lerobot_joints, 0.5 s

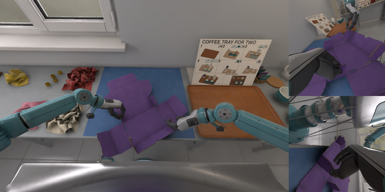R joints 20 58 -51 117 86 -41 -104, 334 -150 879, 51 31 -81, -51 86 0, 26, tips 16 27 124, 21 68 126, 4 67 125. L joints 39 46 -66 95 87 -46 -23, 371 132 839, -31 -19 -93, -53 85 0, 0, tips 16 -40 123, 22 -52 125, 6 -53 125. Torso joints 382. Base. Head 0 56. Camera 115 0 1426, 56 0 -83, 0 -100 0
{"right_j1.pos": 19.6, "right_j2.pos": 58.5, "right_j3.pos": -51.1, "right_j4.pos": 117.5, "right_j5.pos": 86.3, "right_j6.pos": -41.2, "right_j7.pos": -104.4, "right_grip.pos": 27, "right_thumb_x.pos": 15.5, "right_thumb_y.pos": 26.7, "right_thumb_z.pos": 124.4, "right_index_x.pos": 20.8, "right_index_y.pos": 67.8, "right_index_z.pos": 125.6, "right_middle_x.pos": 4.2, "right_middle_y.pos": 67.5, "right_middle_z.pos": 125.4, "left_j1.pos": 39.2, "left_j2.pos": 46.1, "left_j3.pos": -65.6, "left_j4.pos": 95.2, "left_j5.pos": 87.2, "left_j6.pos": -46.2, "left_j7.pos": -23.2, "left_grip.pos": 0, "left_thumb_x.pos": 16.2, "left_thumb_y.pos": -40.4, "left_thumb_z.pos": 123.3, "left_index_x.pos": 21.5, "left_index_y.pos": -51.8, "left_index_z.pos": 124.7, "left_middle_x.pos": 5.8, "left_middle_y.pos": -52.7, "left_middle_z.pos": 124.5, "t1.pos": 382.3, "forward.pos": 0.0, "left.pos": 0.0, "turn_left.pos": 0.0, "pan.pos": 0.0, "tilt.pos": 56.2}

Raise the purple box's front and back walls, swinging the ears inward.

{"right_j1.pos": 22.6, "right_j2.pos": 50.0, "right_j3.pos": -53.7, "right_j4.pos": 108.0, "right_j5.pos": 83.3, "right_j6.pos": -43.9, "right_j7.pos": -103.2, "right_grip.pos": 27, "right_thumb_x.pos": 15.6, "right_thumb_y.pos": 26.9, "right_thumb_z.pos": 124.4, "right_index_x.pos": 20.8, "right_index_y.pos": 67.7, "right_index_z.pos": 125.7, "right_middle_x.pos": 4.4, "right_middle_y.pos": 66.8, "right_middle_z.pos": 125.4, "left_j1.pos": 39.3, "left_j2.pos": 46.1, "left_j3.pos": -65.6, "left_j4.pos": 95.2, "left_j5.pos": 87.2, "left_j6.pos": -46.2, "left_j7.pos": -23.1, "left_grip.pos": 0, "left_thumb_x.pos": 19.9, "left_thumb_y.pos": -70.1, "left_thumb_z.pos": 107.5, "left_index_x.pos": 18.8, "left_index_y.pos": -32.0, "left_index_z.pos": 113.9, "left_middle_x.pos": 5.1, "left_middle_y.pos": -40.7, "left_middle_z.pos": 117.5, "t1.pos": 382.3, "forward.pos": 0.1, "left.pos": 0.0, "turn_left.pos": 0.0, "pan.pos": 0.0, "tilt.pos": 56.2}
